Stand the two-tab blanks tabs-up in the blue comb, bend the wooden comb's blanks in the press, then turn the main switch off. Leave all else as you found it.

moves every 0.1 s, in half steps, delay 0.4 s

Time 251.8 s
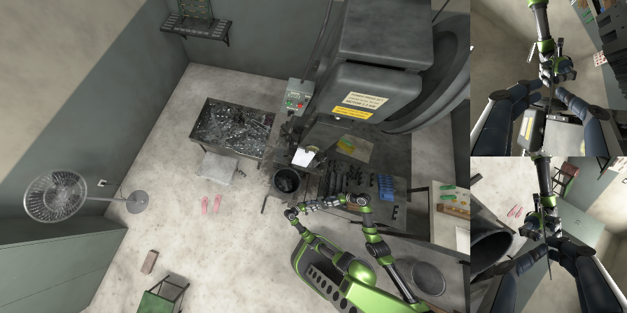C570 R648834264409532476490423438000t500491644i512504646m488504645e717828187 L635841261582444514532565569020t500520646i512482647m488482646e638893183

hold
hold
hold
L508494501t500496500i500504500m500503500
L518490503t500494500i500505500m500504500
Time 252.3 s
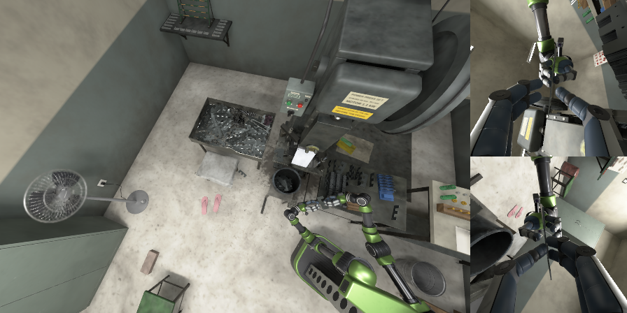C570 R648834264409532476490423438000t500491644i512504646m488504645e717828187 L635841261582444514532565569020t500520646i512482647m488482646e638892183

L524486506t500494500i500505500m500504500
L524486506500498500500t500494500i500505500m500505500
L518490503t500494500i500505500m500504500
Lt500494500i500505500m500505500
Lt500494500i500506500m500505500
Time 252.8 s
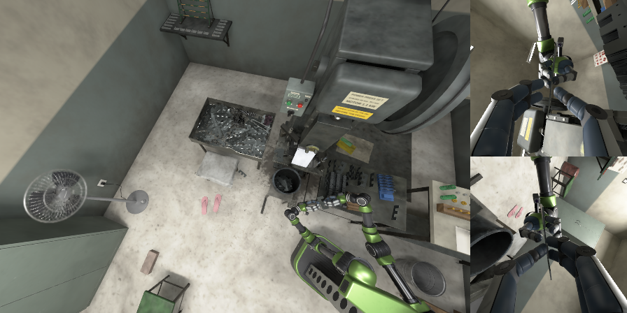C570 R648834264409532476489423438000t500491644i512504646m488504645e717828187 L636840262582444514532565568013t500516646i512486647m488485646e638893183

Lt500499499i500506500m500505500
Li500501499m500505500
Lt500493497i500505498m500503499
Lt500481491i500512494m500510495
Lt500472484i500520490m500517490
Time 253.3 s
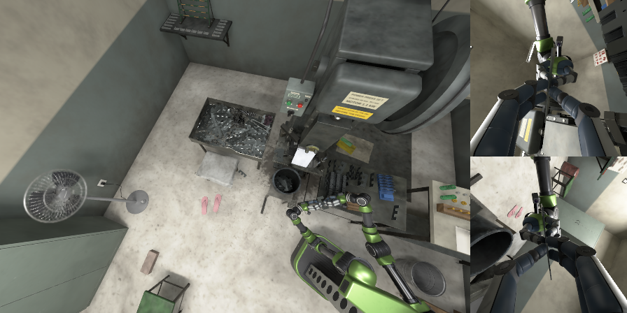C570 R648833264409532475490423438000t500491644i512504646m488504645e717828187 L639839263582444515532565569000t500508646i512492647m488491647e639893182

Lt500471482i500523488m500520489
Lm500520489
Lt500473483i500523487
hold
hold
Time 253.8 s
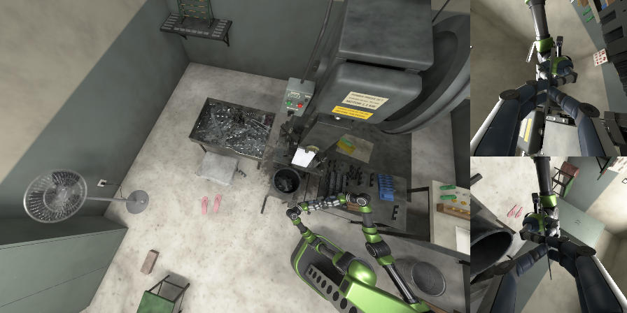C570 R648833264409532475490422438000t500491644i512504646m488504645e717828187 L639839263582444515532565569000t500506645i512493647m488493646e639893182

R502496498t500518491i500481489m500482490 L498496498
Rt500508497i500492496m500492496
Rt500499500i500501500m500501500
R506496498t500498500i500502500m500502500 L496498498
R524492504t500497500i500503500m500503500 L482506497496498500500
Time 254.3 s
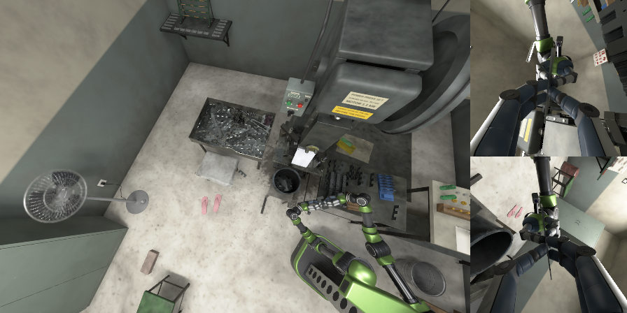C570 R648834264409532475490422438000t500491644i512504646m488504645e717828187 L639839263582444515532565569000t500506645i512493647m488493646e639893182

R548488507502498496500t500497500i500503500m500503500 L468514502492494499500
R573490513509494485500 L465510517484484499500
R591494515518488471500t500499500i500505500m500504500 L471502540474474498500
R601500513525484462500i500505500m500504500 L476494556466466500500t500474484m500521488
R605502514527482456500t500499501m500504501 L479490567460462499500
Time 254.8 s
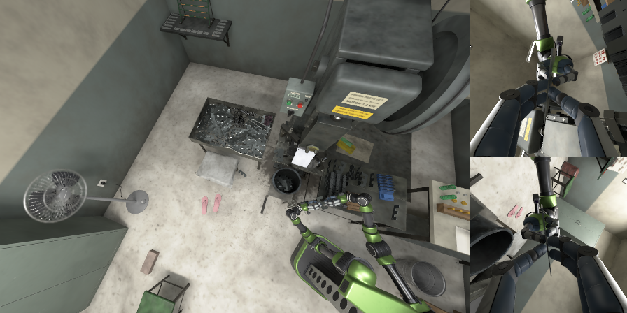C570 R650833265409532476489423438002t500488644i512507646m488507646e718828187 L637839263582445516531566568000t500506645i512493647m488493646e639893182

R605504514529482454500m500503501 L481488569458462499500
R605506514529482454500t500499501i500502501 L481486571458460497500
R607506514529482454500 L481486571458460497500
R607506512529482454500i500501500 L481486573458458497500
R605506512530482452500 L483484573458458499500
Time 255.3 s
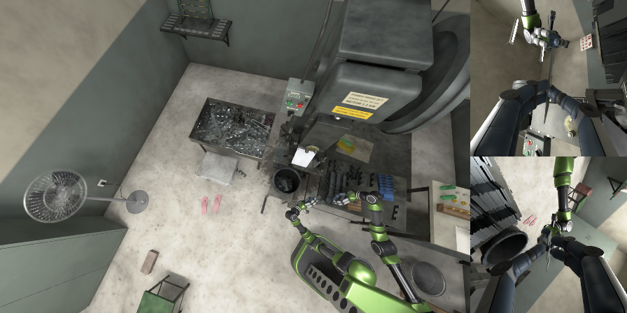C570 R669833268420554474480435427009t500486645i512512646m488512646e723822190 L632840273576450542520579558000t500506645i512493647m488493646e638893182

R605508512530482452500 L483484575458458499500
R605508512528482452500 L482484579458460499500
R605508512527480454500 L484486589456462499500
R603508511529480454500 L488486609456464503500
R601510511529480454500 L493488630454468505500
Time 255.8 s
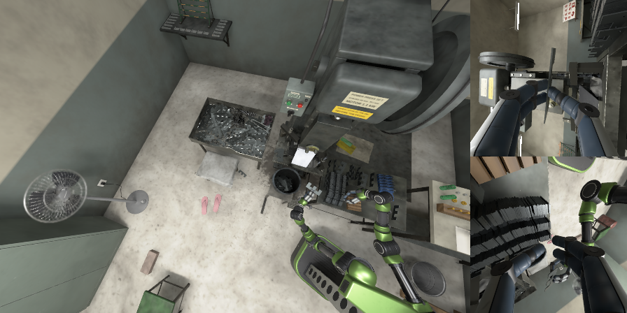C570 R690835272445581479473459413011t500485645i512514646m488513646e727821191 L628838289559466573508593536000t500506645i512493646m488493646e636892186

R593520511527484458500 L497490648455476509500
R582528508523486464500 L503494659459484509500
R556540504514490475500 L508496667463492511500
R530546500 L512498669465496512500
R512536499 L514500667467498512500
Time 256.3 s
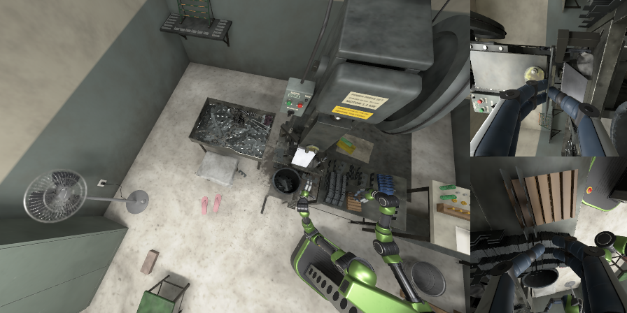C570 R712838275475597492477486404011t500485645i512514646m488513646e729826189 L624836311539493592501600508000t500506645i512493646m488493646e632886202

R502520496502500498500 L518502662469500512500
R500506496 L523508648473500508500
L531510633479500507500
L534514617486498503500
L537514605490498501500
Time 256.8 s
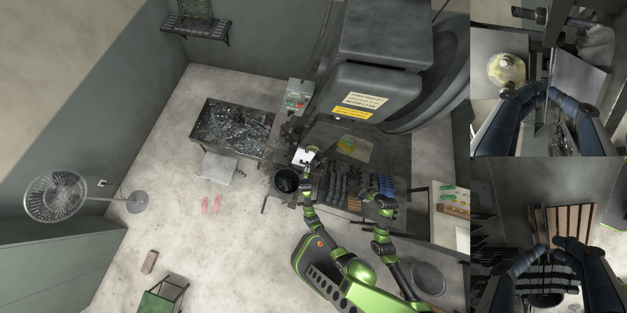C570 R721846276489599499481496402011t500485645i512514646m488513646e731835187 L625837345533519592494598482000t500506645i512493646m488493646e629867231

L534514589
L527510570
L519506545
hold
hold
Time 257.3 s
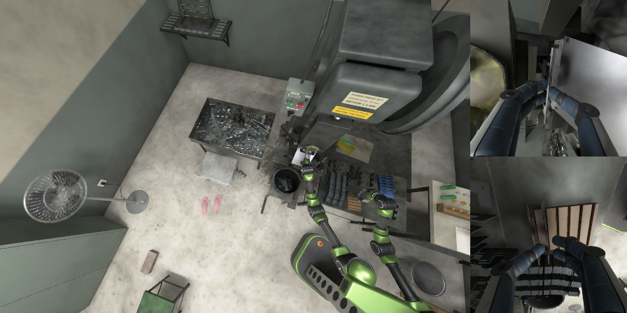C570 R721846276489599499481497402011t500485645i512514646m488513646e731836186 L631840371532531589491595470000t500506645i512493646m488493646e632844249

hold
Lt500475485i500524487m500522487
hold
hold
L500496496
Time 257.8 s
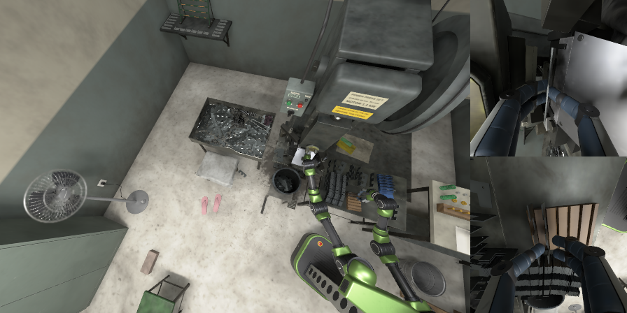C570 R721846276489599499481497402011t500485645i512514646m488513646e731836186 L634842379532532589491595469000t500506645i512493646m488493646e634834254

R502498494
L500496494
hold
hold
hold
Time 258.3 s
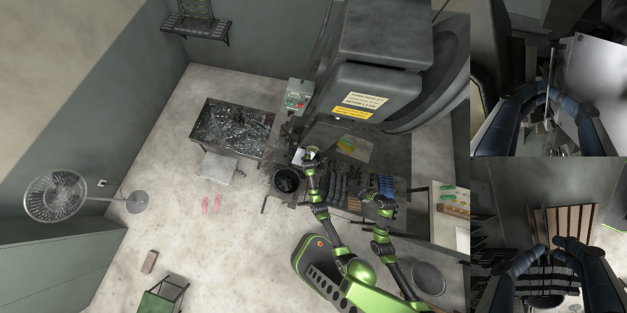C570 R721846276489599499481497402011t500485645i512514646m488513646e731836186 L634842379532532589491595469000t500506645i512494646m488493646e634834254

hold
hold
hold
hold
hold
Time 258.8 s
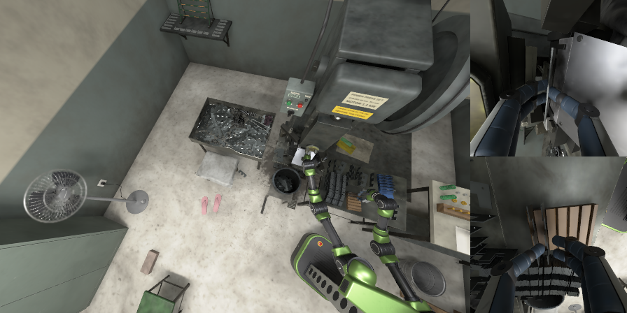C570 R722846276489599499481497402011t500485645i512514646m488513646e731837186 L634842378532532589491595469000t500506645i512494646m488493646e634835253

hold
R500506498 L500496502500502504500
R498516500 L500498506
R498524500500500498500 L501500510
R498526500 L503504512500500502500
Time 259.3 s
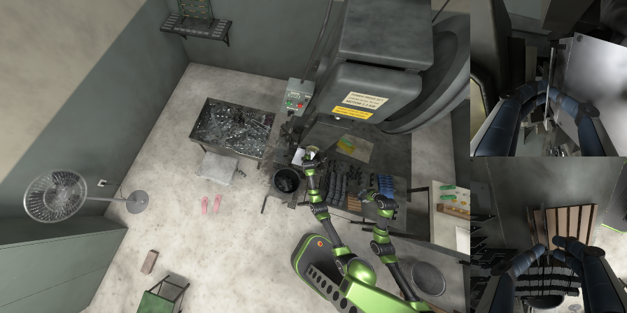C570 R722846276489599499481497402011t500485645i512514646m488513646e731837186 L634842378532532589491595469000t500506645i512494646m488493646e634835253

R500524496 L505502512
R501522492 L507502513
R501518490 L507500509
R499518488 L506498506
R499514490 L504496504
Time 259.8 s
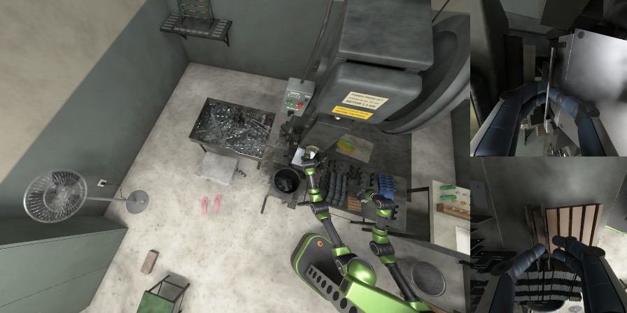C570 R721850276490599499481497402011t500485645i512514646m488513646e731838185 L634842380532533589489595469000t500506645i512494646m488493646e634832254

R498510494
hold
hold
hold
hold
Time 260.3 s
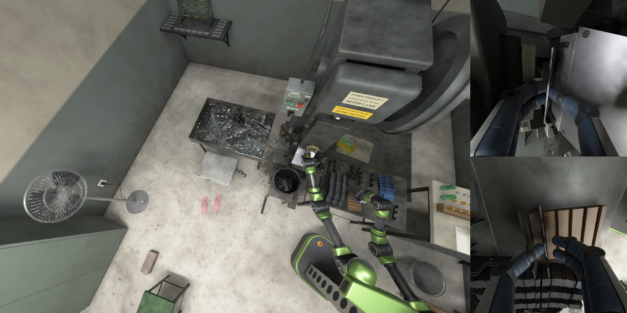C570 R721854275490600499481497402011t500485645i512514646m488513646e731842184 L635843382532533589489594469000t500506645i512494646m488493646e635829256

Lt500475486i500524486
hold
hold
hold
Rt500499500 L500498496
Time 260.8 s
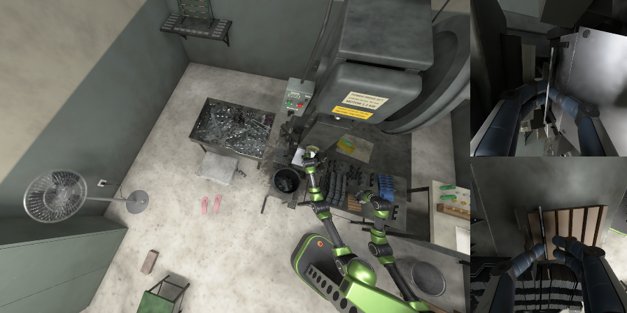C570 R721855275490600499481497402011t500485645i512514646m488513646e730842183 L635843382532533589489594469000t500506645i512494646m488493646e635829256

hold
hold
hold
L500496496
hold
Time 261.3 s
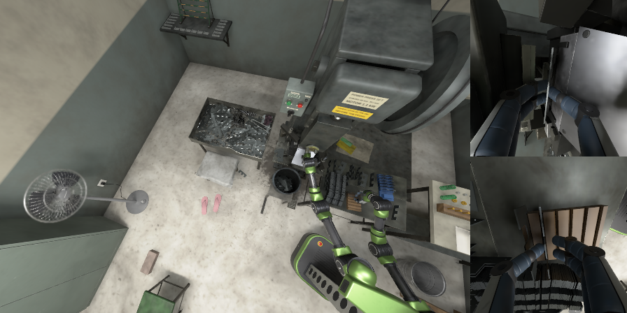C570 R721855275490600499481497402012t500485645i512514646m488513646e731842183 L635843382532533589489594469000t500506645i512494646m488494646e635829256

hold
R500498496t500501500
hold
Rt500505500i500496500m500495500 Lt500486493i500514493m500513493
R500498498 Lt500499500i500501500m500501500
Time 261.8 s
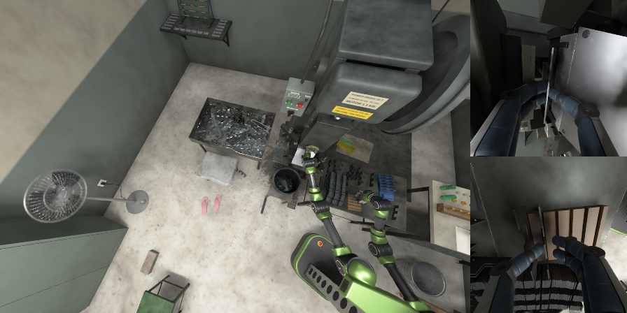C570 R721855275490600499481497402012t500484645i512514646m488513646e731842183 L635843382532533589489594469000t500506645i512494646m488494646e635829256

R502498500t500501500i500496500m500495500 Lt500501500i500499500m500499500
R502498502t500499500i500495500m500495500 L498498494t500502500i500497500m500498500
Rm500495500 L497498490t500503499i500497499m500497499
R502498502i500495500 L495496484t500506499i500494499m500494499
Rt500503499i500499499m500498499 L492492471t500506500i500495500m500493500
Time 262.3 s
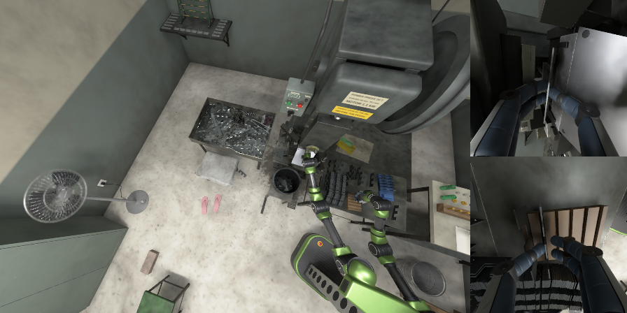C570 R721855275490600499481497402006t500487646i512511646m488510647e731843183 L635843382532533589489594469000t500508646i512493647m488492646e635829256

Rt500513495i500492496m500492496 L485490453t500506500m500492501
Rt500522489i500485492m500484492 L479484434t500506501i500496501m500492502
Rt500527484i500480489m500478488 L474478414502500500500t500503501i500498501
R500492498t500525485m500478487 L473480408504500498500t500500501i500499500m500501500
R500482498t500524486 L475480408506502498500t500498500m500503500
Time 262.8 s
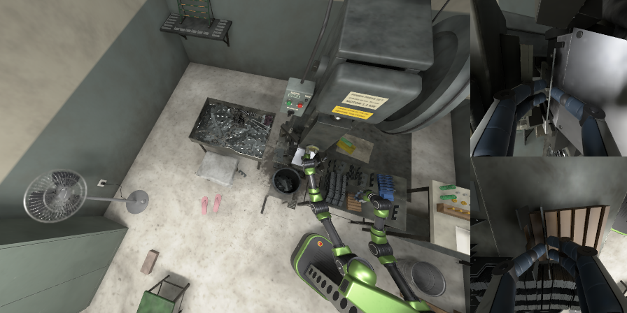C570 R721855275490600499481497402000t500488645i512506646m488505647e731842184 L634843380532533589489594469007t500513644i512488646m488489645e635832254

R500468498 L479482424t500498500i500501500
R500458498 L486486449
R500452498 Lm500501500
R500448498
R500452498 L500498496
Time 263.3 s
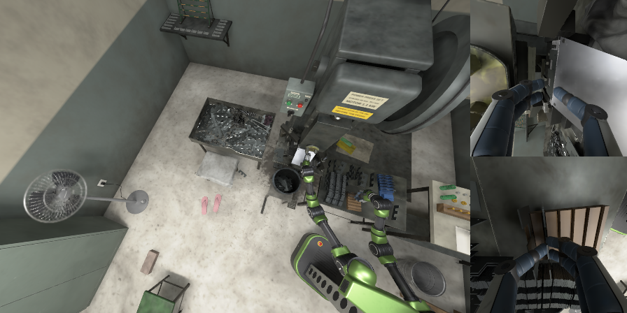C570 R721854275490599499481497402000t500492644i512504645m488504646e731841184 L629839364532530590489595472014t500516646i512486647m488485647e632847247

hold
R500482496
hold
hold
hold
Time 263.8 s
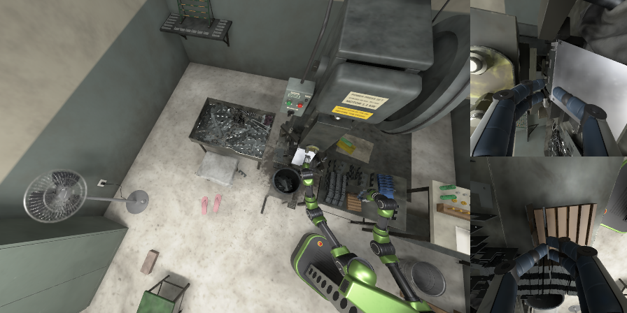C570 R721845276490599499481497402000t500492644i512504645m488504646e730836186 L628838359533530590489595472012t500515646i512486647m488486647e631851244

hold
hold
hold
hold
hold
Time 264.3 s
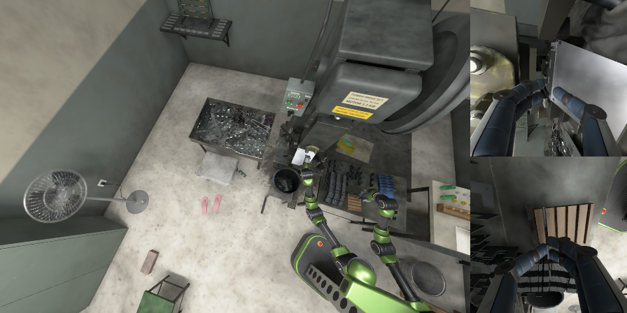C570 R721843276490600499481497402000t500492644i512504645m488504646e730835187 L628838359533530590489595472012t500515646i512486647m488486647e631851244

R498474498500500502500 L496500468504498498500t500496500i500505500m500504500
R490452495498502504500 L495504433508498497500t500495500i500506500m500505500
R467446492491506513500 L490508389512498495500t500495500i500506500m500505500
R437458487484510525500 L488512359514498495500t500495500i500506500m500505500
R417476486479514535500 L488514339517498493500t500495500i500505500m500505500
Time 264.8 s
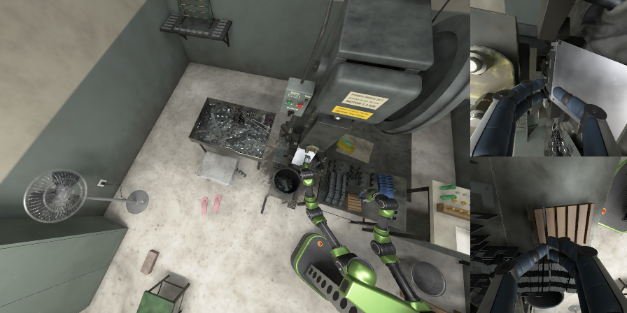C570 R721843276490599499481497402000t500492644i512504645m488504646e730835187 L628838359533530590489595472012t500515646i512486647m488486647e631851244

R407486483477516538500 L486516331519496493500t500499500i500502500m500501500
R403490483475516540500 L488518327519496493500t500492496i500507497m500506497
R401494483475516542500 L488524327518496495500t500483491i500514493m500514494
R401494483475516542500 L490536329516498495500t500475484i500521488m500520489
R401496483475518542500 L492550333514498495500t500482490i500516492m500515493
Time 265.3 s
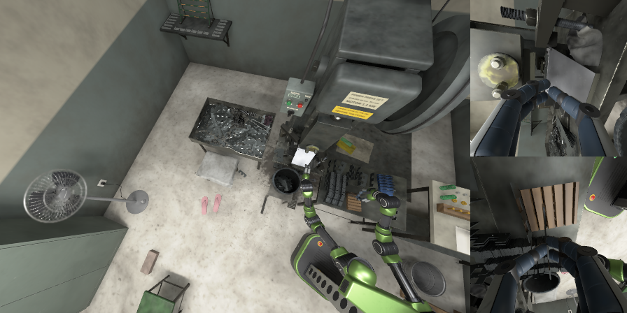C570 R711836274476597492476486404000t500492644i512504645m488504646e729827189 L626841336531521593493598480000t500507646i512495647m488493647e630867230

R401494483475518540500 L496566339510496497500t500490495i500510495m500508496
R401494481475518540500 L497580347508496497500t500497499i500504498m500503499
R401496481475516540500 L500596358504494498500t500503501i500499500m500498501
R401498481475516542500 L502610366i500499500m500498501
R401498481475516542500 L505620378496494500500
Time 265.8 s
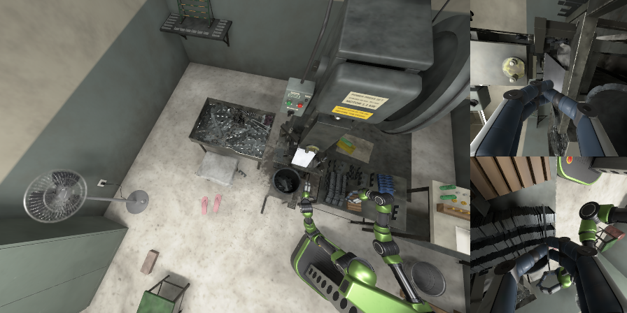C570 R691835271449583480473462411000t500492644i512504645m488504646e726822190 L623847302529509595497600491000t500501642i512499645m488498645e634886202

R401498483475516542500 L504628388494494502500t500501500
R399496483475516540500 L505636400488492503500
R401498481475516540500 L504644412482492503500
R409498481477516538500 L505650424476492504500
R421498484480514533500 L505656434470492506500
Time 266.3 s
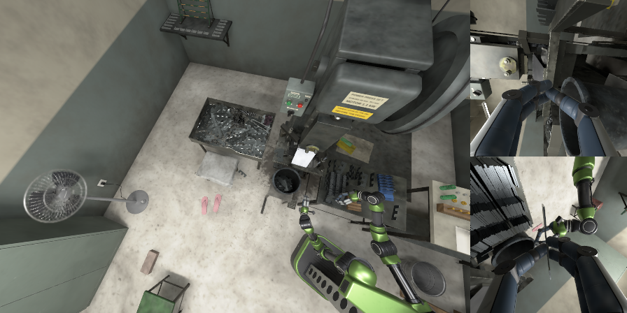C570 R670834267425561474477440423000t500492644i512504645m488504646e722822190 L623868275525508596498600493000t500504643i512497646m488496646e650895169

R447496488486510523500 L506660448465492508500
Rt500523487i500480489 L505662458459492507500
R490498495 L504664470455490507500
L504664476453490509500
L503664482451490509500m500501500
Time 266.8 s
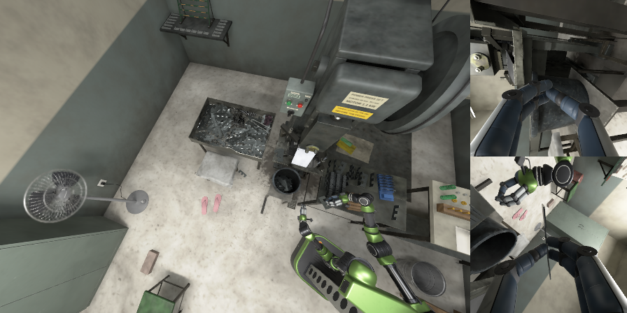C570 R651833265410536475488424436000t500492644i512504645m488504646e718827188 L623898259520522595496598478000t500505643i512497646m488496646e668892150

L503662486453490509500
L503660492457490507500
L504656500462492505500
L503650508468492504500
L505646516472494504500
